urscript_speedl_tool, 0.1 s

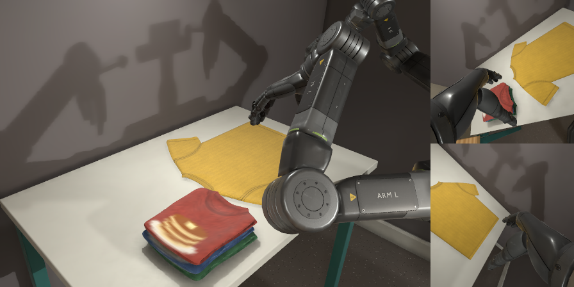R 339 337 1108, 0 100 0, -82 0 58, 96, tips 15 -12 123, 21 106 124, 4 106 125, -13 107 122, -28 104 102. L 161 366 763, 0 100 0, 82 0 -58, 96, tips 15 12 123, 21 -106 124, 4 -106 125, -13 -107 122, -28 -104 102. Base. Camera 629, 1 48 88, 100 -3 0

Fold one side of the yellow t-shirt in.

speedl(in_tool([0.006, 0.012, 0.004, 0.03, -0.01, 0.00]), a=5) # right
rq_move(0) # right
set_thumb([0.000, 0.000, 0.000]) # right
set_index([0.000, 0.000, 0.000]) # right
set_middle([0.000, 0.000, 0.000]) # right
set_ring([0.000, 0.000, 0.000]) # right
set_little([0.000, 0.000, 0.000]) # right
speedl(in_tool([-0.006, -0.012, 0.006, -0.03, 0.01, 0.00]), a=5) # left
rq_move(0) # left
set_thumb([0.000, 0.000, 0.000]) # left
set_index([0.000, 0.000, 0.000]) # left
set_middle([0.000, 0.000, 0.000]) # left
set_ring([0.000, 0.000, 0.000]) # left
set_little([0.000, 0.000, 0.000]) # left
set_base([0.175, 0.184, -0.32])
